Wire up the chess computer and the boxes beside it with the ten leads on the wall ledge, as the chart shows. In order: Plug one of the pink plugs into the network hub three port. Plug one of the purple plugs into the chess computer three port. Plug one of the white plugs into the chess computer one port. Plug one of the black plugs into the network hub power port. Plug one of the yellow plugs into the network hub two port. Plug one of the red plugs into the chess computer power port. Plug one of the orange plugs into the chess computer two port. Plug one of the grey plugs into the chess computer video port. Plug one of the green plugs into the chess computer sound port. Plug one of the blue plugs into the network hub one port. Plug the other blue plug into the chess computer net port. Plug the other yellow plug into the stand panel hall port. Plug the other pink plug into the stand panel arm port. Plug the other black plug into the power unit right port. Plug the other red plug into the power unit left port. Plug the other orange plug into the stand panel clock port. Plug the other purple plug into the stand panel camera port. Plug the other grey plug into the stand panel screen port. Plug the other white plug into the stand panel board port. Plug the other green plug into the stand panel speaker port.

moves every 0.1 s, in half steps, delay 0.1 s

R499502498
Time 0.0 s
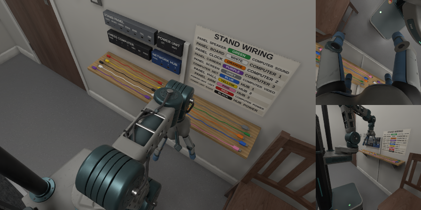C553 R516677346500600500427500568160t500407658i593500658m500593658r407500658e479598282

B500500502
B501500506
B502500513
B503500520
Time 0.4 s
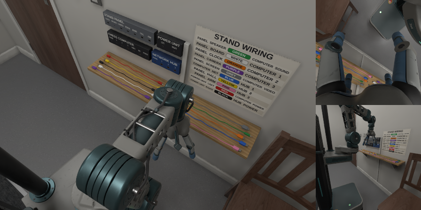C553 R515677347500600500426500567160t500407658i593500658m500593658r407500658e479598283

B504500527
B505500532
B505500538
B506500543
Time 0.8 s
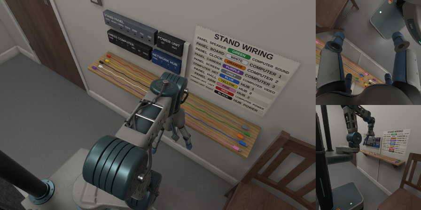C553 R511677356500600500420500560160t500407658i593500658m500593658r407500658e481598289

B507500549
B508501553
B509501558
R494500502 B509501562
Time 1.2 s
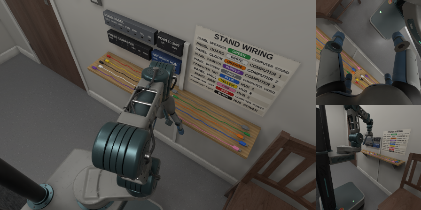C553 R502677370500600500411500546160t500407658i593500658m500593658r407500658e483598300

B510501566
B511501569
R488504510 B511501573
B511501576
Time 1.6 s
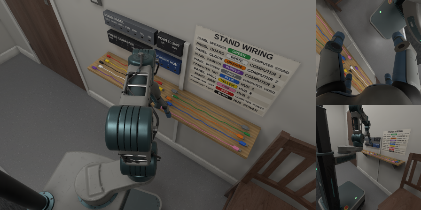C553 R486677387500600500403500526160t500407658i593500658m500593658r407500658e483598317

B512501578
B512501579
B512501581
B512501583
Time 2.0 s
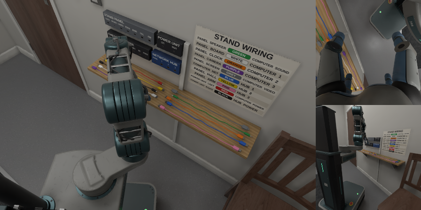C553 R466677400500600500400500504160t500407658i593500658m500593658r407500658e479598328

B512502583
B511502583
R503502503 B511502581
B512502580
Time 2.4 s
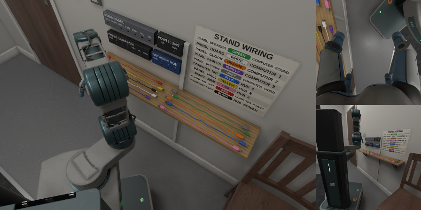C553 R439677408501600500402501478160t500407658i593500658m500593658r407500658e471597343

B512502578
B512502577
B511502574
B510502571
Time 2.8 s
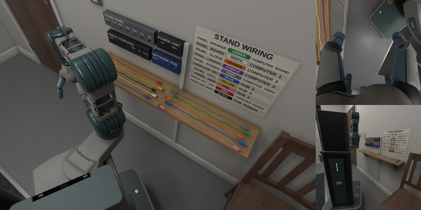C553 R411677410500600500412500453160t500407658i593500658m500593658r407500658e458597357

B510502568
B510501565
B509501560
B508501556
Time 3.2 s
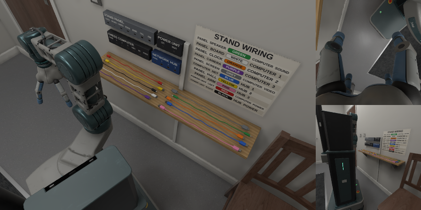C553 R390677407500600500423500436160t500407658i593500658m500593658r407500658e446597364

B507501552
R501500502 B506501547
B505501542
B505501536
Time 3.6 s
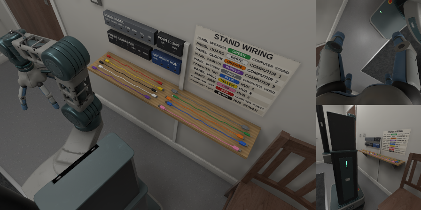C553 R376677401500600500434500425160t500407658i593500658m500593658r407500658e437597367

B504501530
B503501524
B502501518
B502501512
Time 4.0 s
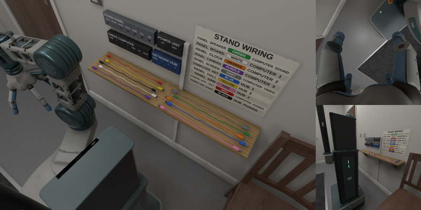C553 R369677398500600500440500420160t500407658i593500658m500593658r407500658e433597369

R501500502 B500501506
B493501502
B480501501
B466501505
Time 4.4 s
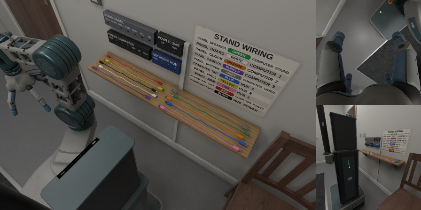C553 R370678397500600500439500420160t500407658i593500658m500593658r407500658e433597368

B454500510
B447500511
B446499510
B451499510
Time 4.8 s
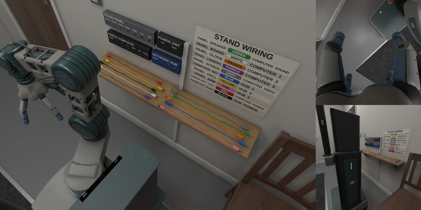C553 R387677384500600500439500421160t500407658i593500658m500593658r407500658e449597356

B460499508
R498500501 B473499506
hold
hold
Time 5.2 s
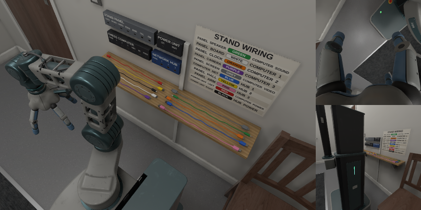C553 R399677374500600500440500420160t500407658i593500658m500593658r407500658e463597346

hold
hold
hold
hold
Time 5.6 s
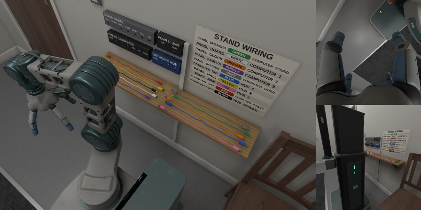C553 R398677374500600500441500420160t500407658i593500658m500593658r407500658e462597345

hold
hold
hold
B500500500
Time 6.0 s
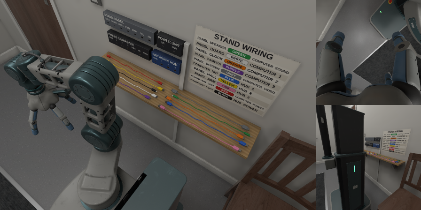C553 R398677374500600500440500420160t500407658i593500658m500593658r407500658e462597345

R500510500e500510500
R500526500e500528500
R500542500e500540500
R500548500e500542500
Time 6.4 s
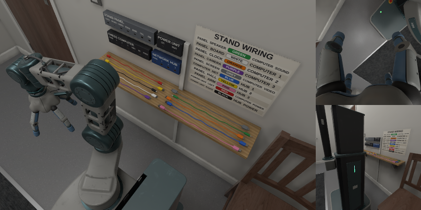C553 R398683374500600500440500420160t500407658i593500658m500593658r407500658e462602346

R500546500e498542501
R500538500e502542499
R500522500e502532499
R500506500
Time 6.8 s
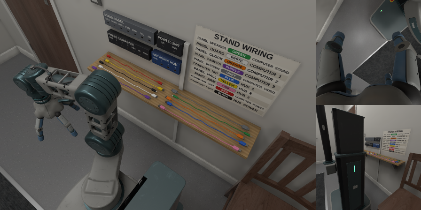C553 R398691374500600500440500420160t500407658i593500658m500593658r407500658e462611345

hold
hold
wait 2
Rt500508504i496500502m500496502r504500502
Rt500540511i480500508m500480508r520500508
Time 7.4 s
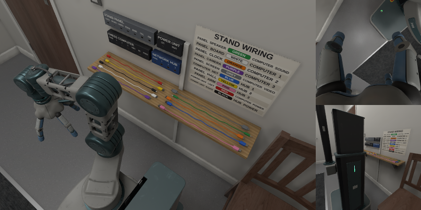C553 R398691374500600500440500420160t500407658i593500658m500593658r407500658e462611345

Rt500574507i455500511m500455511r545500511
Rt500596488i444500508m500444508r556500508
Rt500582474i450500502m500450502r550500502
Rt500547477i470500499m500470499r530500499
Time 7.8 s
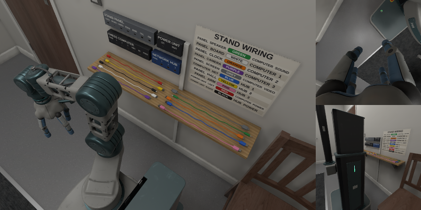C553 R398691374500600500440500420031t500497661i546500669m500546669r454500669e462611345

Rt500517489i494500500m500494500r506500500
Ri499500500m500497499r501500500
Rt500499500i495500493m500486492r505500493
Rt500488506i490500477m500484477r510500477
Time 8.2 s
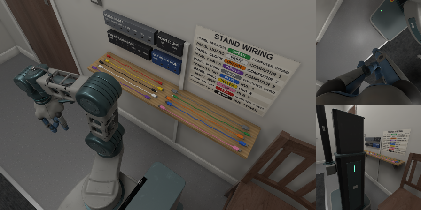C553 R398691374500600500440500420000t500522648i529500668m500533668r471500668e462611345

Rt500483508i491500462m500489461r509500462
Rt500482508i497500466m500493462r503500466
Rt500487506i502500477m500492471r498500477
Rt500497500i503500492m500501491r497500492
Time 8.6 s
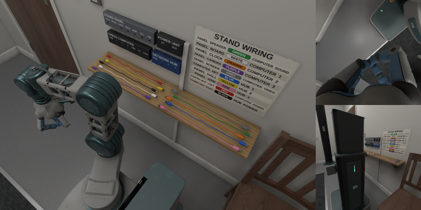C553 R398691374500600500440500420000t500505656i518500632m500521633r482500632e462611345

Rt500496502i503500497m500501496r497500497
Rt500495502i501500497m500499499r501500498
Rt500491501m500496502r505500502
Rt500492501m500495502r505500502
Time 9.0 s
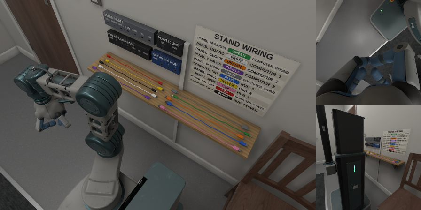C553 R398691374500600500440500420003t500499657i521500626m500521627r480500627e462611345

Rt500491500m500495502r505500502
Rt500491500m500495502r505500502
Rt500494500m500495502r505500501
Rm500495501r505500501
